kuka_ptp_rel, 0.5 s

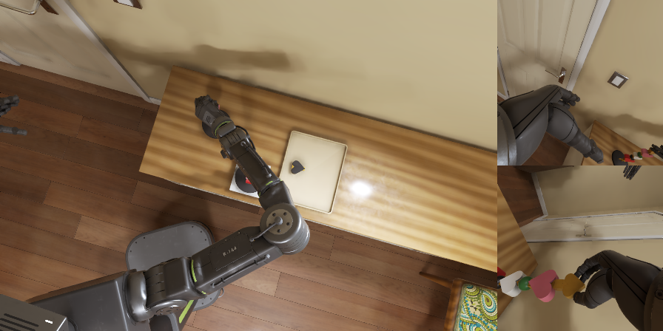R joints -27 105 -3 107 99 7 -53, 535 -412 281, 67 -26 -70, 53 82 21, 17, tips 4 26 103, 19 57 106, 5 54 105, -8 34 53, -18 33 49. L joints 77 40 -54 106 72 -64 96, 562 40 491, 2 -85 -53, -97 -15 20, 81, tips 13 10 103, 18 -89 104, 3 -89 105, -11 -90 102, -24 -88 86. Torso joints 812. Base. Camera 192 -432 1357, 12 -4 -99, -27 -96 1

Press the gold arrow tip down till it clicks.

R: PTP_REL {A1 1.01, A2 -0.35, A3 -0.50, A4 0.19, A5 -0.05, A6 -0.56, A7 -0.15}
R: GRIP(0.1)
R: SET_thumb({thumb_x 1.6, thumb_y 11.0, thumb_z -6.2})
R: SET_index({index_x -1.1, index_y -5.2, index_z -2.6})
R: SET_middle({middle_x -0.8, middle_y -6.1, middle_z -2.9})
R: SET_ring({ring_x 0.1, ring_y 0.0, ring_z -2.9})
R: SET_little({little_x 0.5, little_y 0.8, little_z -4.1})
L: PTP_REL {A1 0.16, A2 -0.06, A3 0.04, A4 -0.07, A5 0.10, A6 -0.13, A7 0.00}
SET_torso({t1 -1.2})
